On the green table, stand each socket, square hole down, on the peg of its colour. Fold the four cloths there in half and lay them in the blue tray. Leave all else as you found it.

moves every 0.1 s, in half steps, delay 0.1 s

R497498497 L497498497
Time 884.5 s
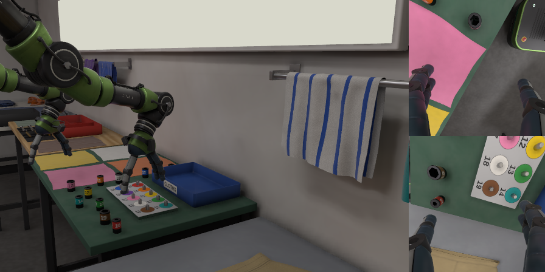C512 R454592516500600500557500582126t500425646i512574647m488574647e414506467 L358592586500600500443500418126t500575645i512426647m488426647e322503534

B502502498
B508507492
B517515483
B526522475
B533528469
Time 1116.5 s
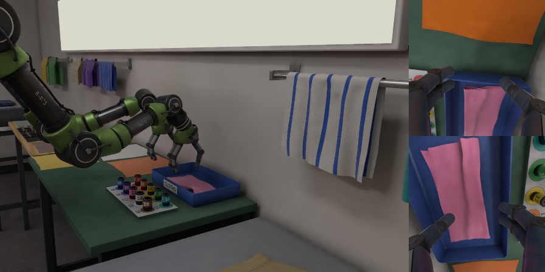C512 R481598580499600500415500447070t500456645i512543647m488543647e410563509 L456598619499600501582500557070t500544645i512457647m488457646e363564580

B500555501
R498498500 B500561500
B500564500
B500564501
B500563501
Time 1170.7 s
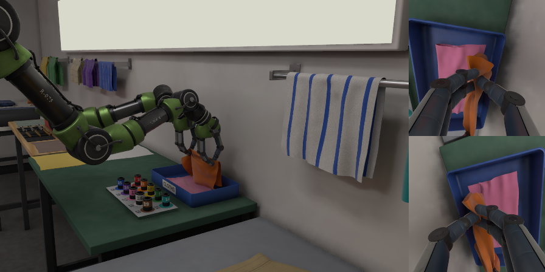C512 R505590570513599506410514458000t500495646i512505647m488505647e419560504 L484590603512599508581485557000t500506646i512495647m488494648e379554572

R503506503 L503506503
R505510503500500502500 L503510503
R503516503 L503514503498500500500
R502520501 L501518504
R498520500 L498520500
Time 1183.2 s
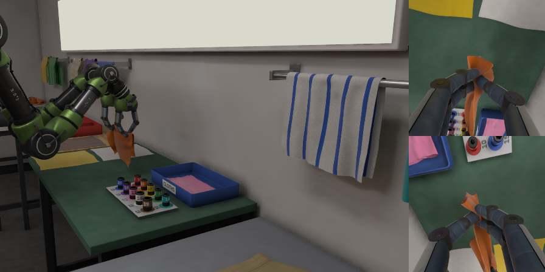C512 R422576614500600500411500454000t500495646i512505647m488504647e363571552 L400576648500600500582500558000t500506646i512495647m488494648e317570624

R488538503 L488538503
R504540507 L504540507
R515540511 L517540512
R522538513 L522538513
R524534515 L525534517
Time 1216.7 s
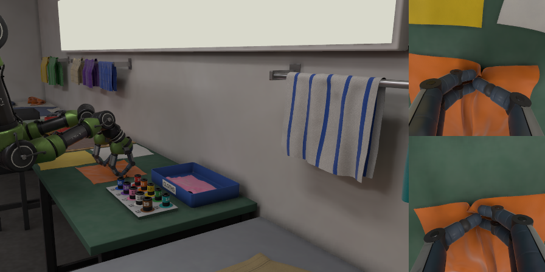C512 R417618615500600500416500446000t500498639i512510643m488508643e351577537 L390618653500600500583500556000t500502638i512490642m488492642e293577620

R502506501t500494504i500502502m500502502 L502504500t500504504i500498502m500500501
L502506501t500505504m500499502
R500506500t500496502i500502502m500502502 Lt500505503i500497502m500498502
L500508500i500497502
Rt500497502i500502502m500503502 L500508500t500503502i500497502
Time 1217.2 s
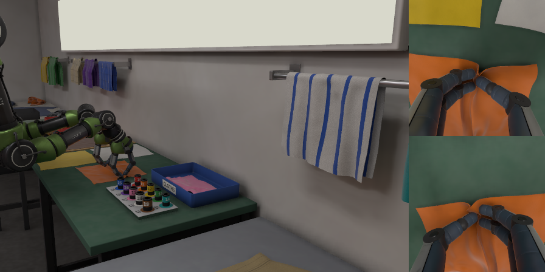C512 R417617615500600501416500446001t500492643i512512645m488509645e351577538 L390618653500600500583500556000t500507643i512489644m488491645e294577620

Rm500503501 Lt500503502i500497502m500498502
Lt500504502i500496502
Rm500502501
hold
Rt500497501m500502501
R500504500 L500504498m500498501
R500500500 L500500498
R500496500 L500496498
R498494499t500498501i500502501 L498494499
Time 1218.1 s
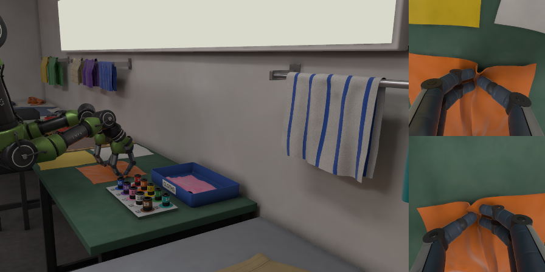C512 R417617615500600500416500446003t500491644i512512645m488510646e351577538 L390617653500600500583500556002t500509644i512488645m488491645e294577620

R498494499 L498494499m500498501
hold
hold
R498498499 Lt500508501i500497501m500493501
Rt500494500i500502500m500504500 Lm500493500
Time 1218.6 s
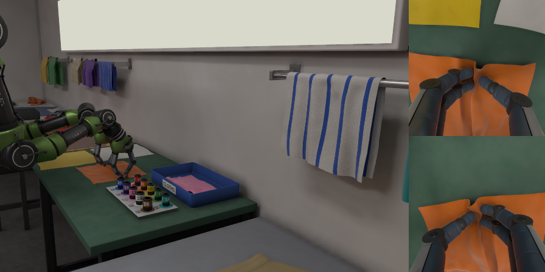C512 R417616615500600501416500446006t500489645i512514646m488512646e351577538 L390617653500600500583500556008t500512645i512485646m488488646e294577620

Rt500492500i500504500m500506500 Li500497500
hold
hold
R498498499t500494500i500506500m500507500 L498498499t500505500i500495500m500495500
hold
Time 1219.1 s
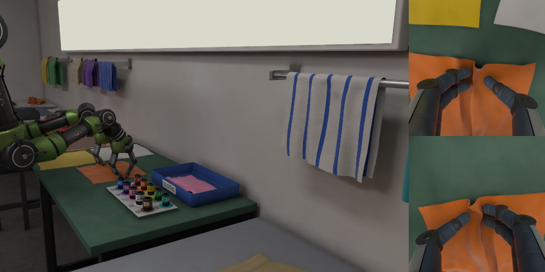C512 R417616615500600501416500446019t500481645i512518646m488517646e351577538 L390617653500600500583500556021t500519646i512482646m488482646e294577620

R495496497 L495496497
R493496496 L493496496
R490494494 L490494494
R490494494 L490494494
R490496492 L490494494
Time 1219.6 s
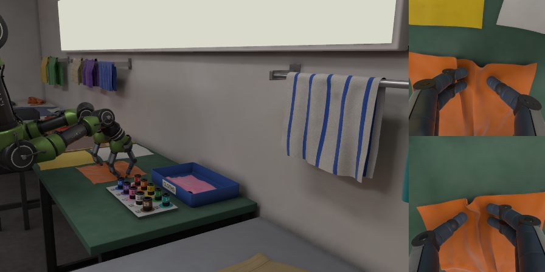C512 R416616614500600501416500446029t500476645i512523646m488523646e350577537 L389616653500600500583500556029t500524646i512477647m488477646e293577620

R490498492 L490498494
R492502494 L490502494
R495504497 L493504496
R498504499 L497504497
R498504499
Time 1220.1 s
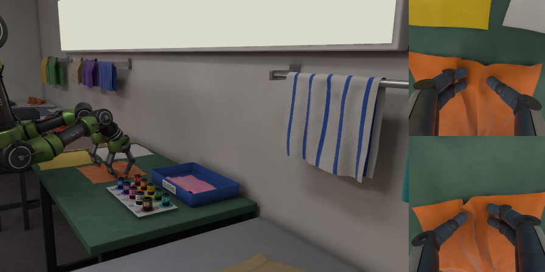C512 R415616613500600501416500446029t500476645i512523646m488523646e349577536 L387616652500600500583500556029t500524646i512477647m488477646e291577619

hold
L498500500
hold
hold
hold
hold
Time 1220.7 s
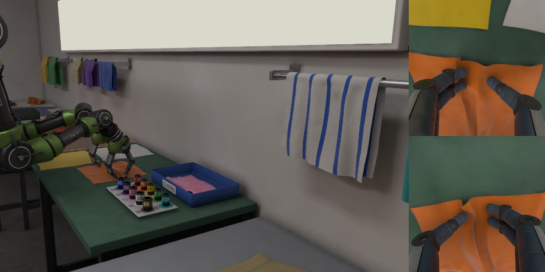C512 R415616613500600500416500446029t500476645i512523646m488523646e349577535 L387616652500600500583500556029t500524646i512477647m488477646e291577619

L500500498
R498502500 L500502498
hold
R498502499 L498502499
R500500498
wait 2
Rt500503500i500497500m500497500 Lt500495499i500504500m500504500
R498502499t500504500i500496500m500496500 Lt500494500i500505500
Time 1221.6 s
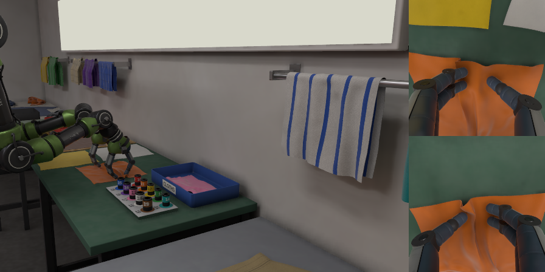C512 R415617613500600501416500446029t500476645i512523646m488523646e349577535 L387617652500600500583500556030t500524646i512478647m488477646e291577619

Ri500496500 L498502500i500505500m500504500
R500504498t500504500i500495500m500496500 L500504500t500495500i500505500m500504500
R500504500t500504500m500496500 L500504500t500494500i500505500m500504500
Rt500504500i500499500m500496500 Lt500494500i500506500m500504501
Rt500504501m500496501 Lt500494499m500504500
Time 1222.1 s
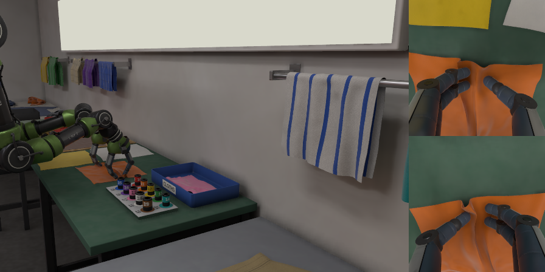C512 R415617613500600500416500446020t500482645i512521647m488518646e349577535 L387617652500600500583500556019t500518646i512481647m488483646e291577619

Rt500504501m500496501 Lt500493499i500502499m500505500
Rt500505500i500499500m500495500 L500504500t500494499m500506499
Rt500506500m500494500 L500502500t500495500m500505500
R498504499t500507499m500493499 Lt500496500i500501500m500505500
R498504499498502500500t500506499m500498499 Lt500496500m500505500
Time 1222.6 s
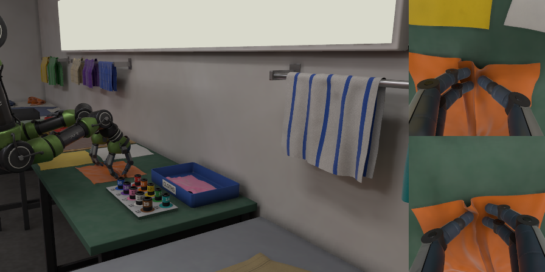C512 R415617613500600501416500446013t500487646i512521647m488515648e349577536 L387617652499600500583500556007t500509645i512482647m488490647e291577619

Rt500506500 L500504500t500495500m500506500
R500502500t500505500i500501500 L500504500t500495500m500506500
Rt500505500 Lt500495500m500502499
R500504498t500502499i500498500m500497499 L500504500t500497498i500504499m500505498
Rt500505497i500494499m500495498 Lt500493496i500507498m500509496
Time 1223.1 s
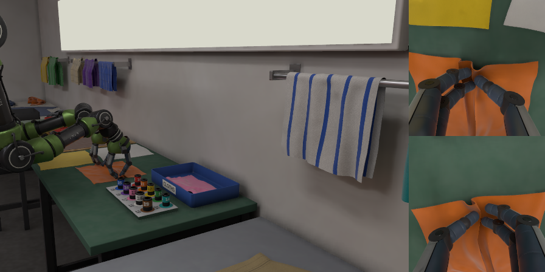C512 R415617613500600500415500447005t500495646i512521647m488514647e350577536 L387617652500600500583500556000t500504646i512483647m488491648e291577619

R498504499t500507496i500492498m500493498 L498502499t500493496i500507498m500511496
hold
L500502500m500510497
L500504500
hold
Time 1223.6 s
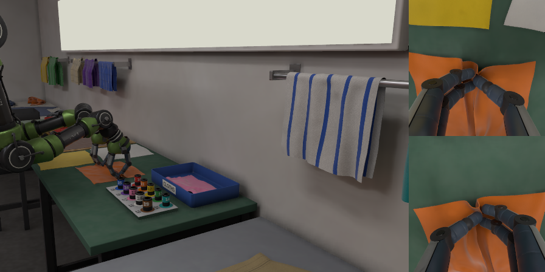C512 R415617613500600500415499447000t500500643i512515645m488510646e350577536 L387617652500600500583500556000t500503645i512488645m488492647e291577619

R500504498
L500502500
hold
L500504500
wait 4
L500502500
hold
hold
hold
L500500500t500496498i500502500m500507497
L500498500t500505499i500497500m500499498
L500492500t500515501i500493501m500491499
L502484501t500518501i500492501m500487500
Rm500495499 L505476503498500500500t500514501i500494501
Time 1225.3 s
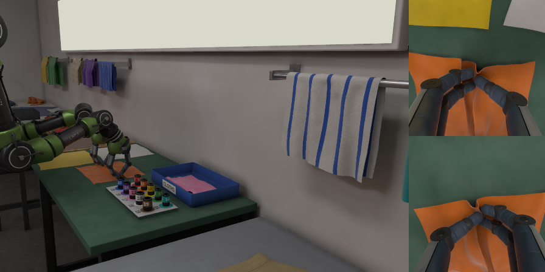C512 R415617613499600500415499447000t500500643i512515645m488511646e350577536 L387617652500600500583500556003t500508644i512486646m488490646e291577619

L509476504499498502500m500494500
L514482509495498505500t500502500
L519490512494500508500
L524494515492500510500
L524498515493500512500
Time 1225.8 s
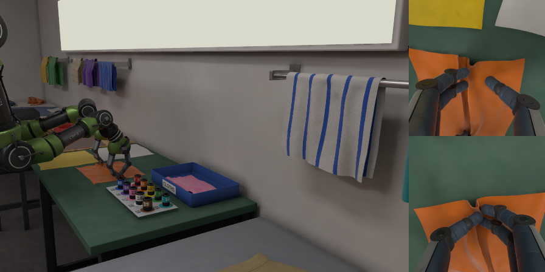C512 R415617613500600500415500447000t500500643i512515645m488510646e349577536 L390612653497600497583504556025t500522645i512480647m488480646e297577621

L524498515493500512500
L524500515493500512500
L522504513494500510500
L517510510496500507500
L510516506497500505500
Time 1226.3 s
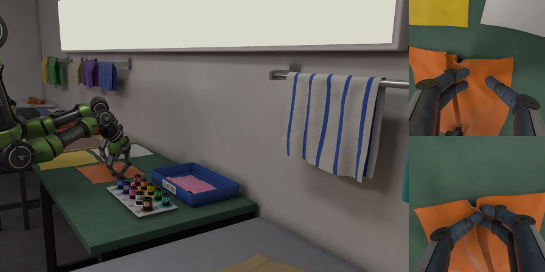C512 R415617613499600500415500447000t500500643i512515645m488510646e349577536 L395613657488599492582515556025t500522645i512480647m488480646e308574625

L504518501
L500516500
L500510500
hold
hold
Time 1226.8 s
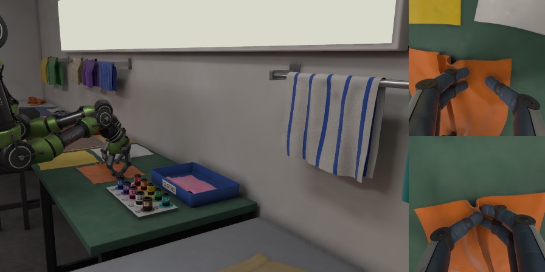C512 R415617613499600500415500447000t500500643i512515645m488510646e349577536 L397616657486598490581517555024t500521645i512480647m488480646e310573626

hold
L498502499
L498504499
Lt500501501
Lt500502501
L498504499
hold
L500504500
L502504501t500503501
L507504504
L510502508t500504501
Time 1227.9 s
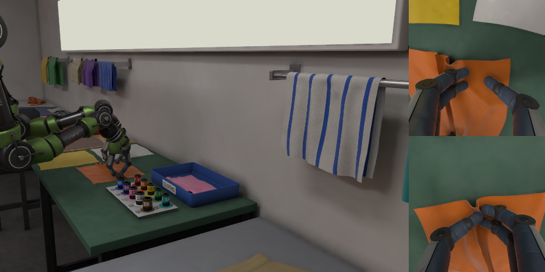C512 R415617613500600500415500447000t500500643i512515645m488510646e349577536 L397616658486599491581517556023t500520645i512480647m488480646e310573626

L514502509
L517504510t500506502
L519504512t500507502
L522504513t500508502
L522506513t500509502
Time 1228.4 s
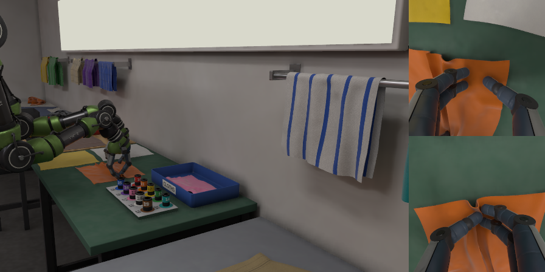C512 R415617613500600500415500447000t500500643i512515645m488510646e349577536 L400616660486598490581517556021t500518645i512480647m488480646e313571628

L520506514t500510502
L520504514t500511503
L517506512t500512503
L515506511t500513503
L513506509
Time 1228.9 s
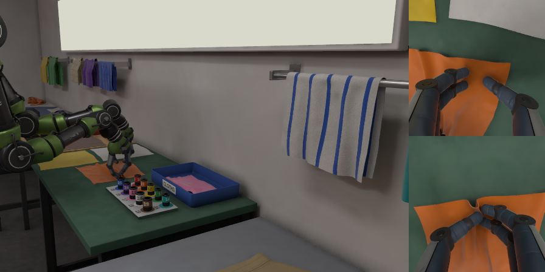C512 R415617613500600500415500447000t500500643i512515645m488510646e349577536 L404617663486598490581517556021t500518644i512480647m488480646e318569630

L510506506t500514504
Lt500515504
Lt500516504
Lt500516504
Lt500517504
hold
L500506502t500526502i500492500m500492500
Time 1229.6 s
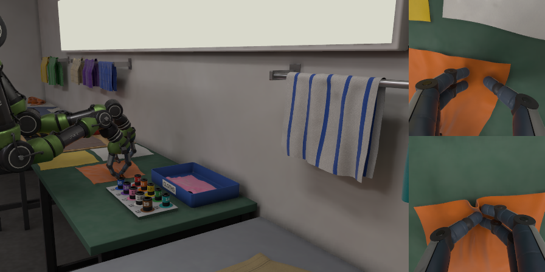C512 R415617613500600500415500447000t500500643i512515645m488510646e350577536 L406616664486599490581517556022t500519645i512480647m488480646e319568630

L500502502t500538500i500483500m500484500
L500498500500502498500t500540498m500485500
L498492500501502498500t500536497
L493488498503500495500t500526497
L488482495503500495500t500513498
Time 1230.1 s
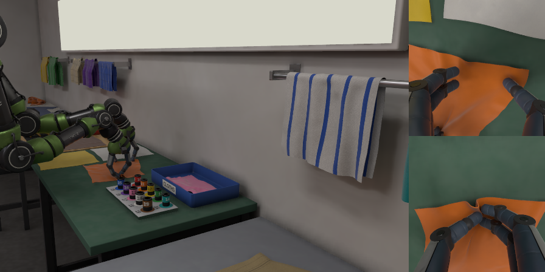C512 R415617613499600500415500447000t500500643i512515645m488510646e350577536 L406615664487599491582516555075t500556644i512464647m488464647e319569630

L478482487502500493500t500489502
L475486483505500495500t500479503
L471496482505500495500t500479502
L473498482505500495500
L471500482503500495500t500494500
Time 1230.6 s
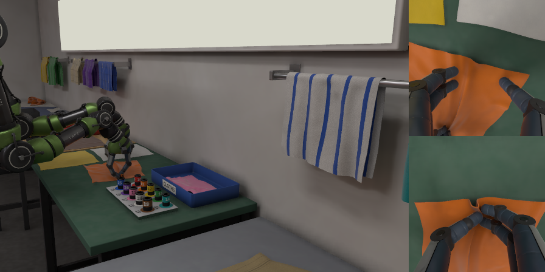C512 R415617613499600500415500447000t500500643i512515645m488510646e349577536 L402613661492600494583510556062t500542646i512463647m488463646e312572627

L471500482503500495500
L471500482503500495500
L471500482504500493500
L471500482
L473498482505500495500
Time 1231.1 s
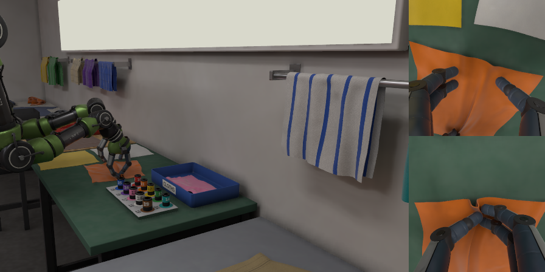C512 R415617613499600500415500447000t500500643i512515645m488510646e349577536 L395612657497600497583504556058t500538646i512463647m488463646e303575624

L475502481503500495500
L475510483503500495500
L481516488
L488522493501500498500
L495520497
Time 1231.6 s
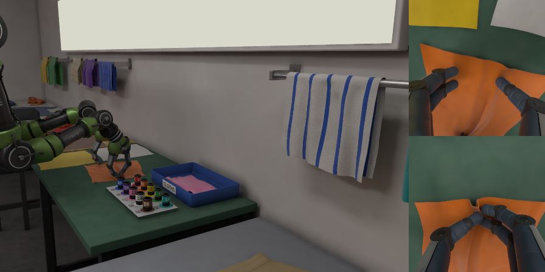C512 R415617613499600500415500447000t500500643i512515645m488510646e349577536 L390614654500600499583500556058t500538646i512463647m488463646e295577621

L500516498
L500508500
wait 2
L500500498
L500498498
L500492500500502500500
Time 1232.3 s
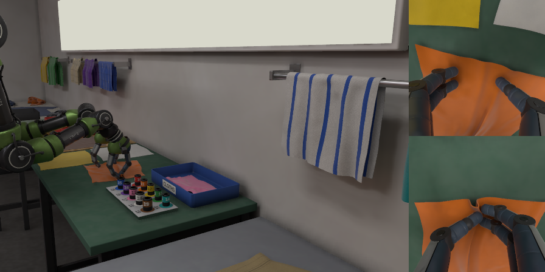C512 R415617613499600500415500447000t500500643i512515645m488510646e349577536 L390617654500600500583500556058t500538646i512463646m488463646e294577620

L500488500
L502484501502502500500
L505484503502502500500
L509488504
L512492507500504500500
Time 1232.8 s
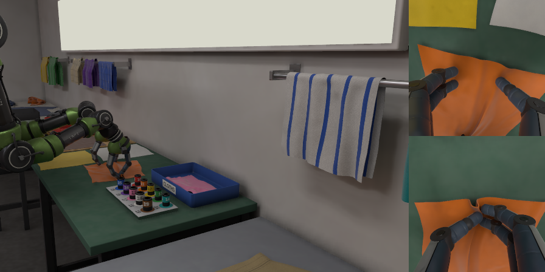C512 R415617613499600500415500447000t500500643i512515645m488510646e349577536 L391615654500600500584500555058t500538646i512463646m488463646e295577620

L513496509
L512498507
L510498506
hold
hold
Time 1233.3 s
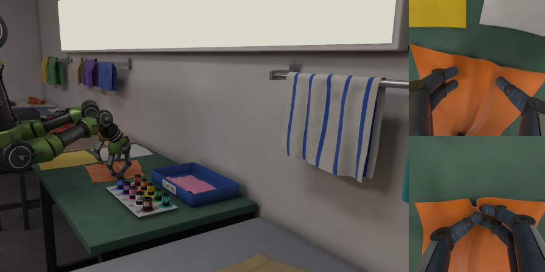C512 R415617613499600500415500447000t500500643i512515645m488510646e349577536 L394614656500600500585500553058t500538646i512463646m488463646e298576622

L500500500
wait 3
L500500498t500498500i500502500m500502500
L500502498t500489498i500508499m500508499
L500506498t500497500i500502500m500502500
L498508499t500489498i500509499m500509499
L498510499500502500500t500502501i500499501m500499501
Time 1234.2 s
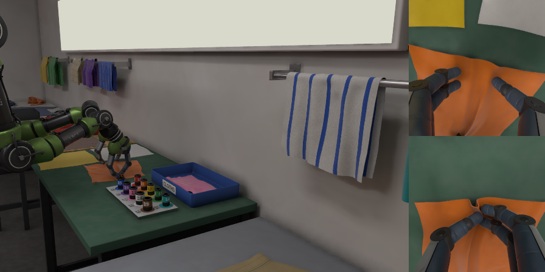C512 R415617613499600500415500447000t500500643i512515645m488510646e349577536 L394614656500600500585500553048t500532645i512467646m488468646e298576622

L498510499
L500510500
L500506500i500499500
hold
hold
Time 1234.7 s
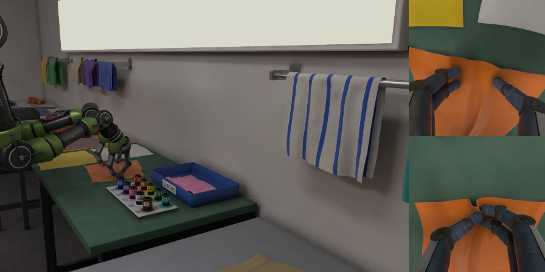C512 R415617613499600500415500447000t500500643i512515645m488510646e349577536 L394617656500600500585500553049t500534646i512467647m488467647e298576622

hold
L500502498
L500504498
L500506498
L498506499
hold
hold
Li500499500
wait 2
L500506500t500495500i500505500m500505500
L502506501
L504506501t500494500
